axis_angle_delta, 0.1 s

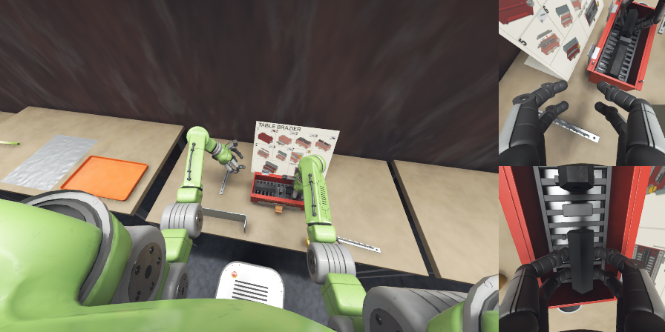R 520 -147 72, 11 0 -99, 99 0 11, 32, tips 18 -24 146, 18 24 146, -18 24 146, -18 -24 146. L 571 152 159, 22 -54 -81, -93 -37 0, 43, tips 19 30 146, 18 -30 146, -18 -29 146, -18 30 146. Base. Camera 105 14 816, 57 11 -81, 18 -98 0

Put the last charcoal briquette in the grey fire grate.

right position: 0.0 0.0 -0.2; rotation: -0.07 1.00 0.00 0.1; gripper: 3.4; thumb: 0.0 -0.2 0.0; index: 0.0 0.0 0.0; middle: 0.0 0.0 0.0; ring: 0.0 0.0 0.0
left position: 0.0 0.0 0.0; gripper: 4.3; thumb: 0.0 -0.1 0.0; index: 0.0 0.0 0.0; middle: 0.0 0.0 0.0; ring: 0.0 -0.1 0.0
base: 0.0 0.0 0.0
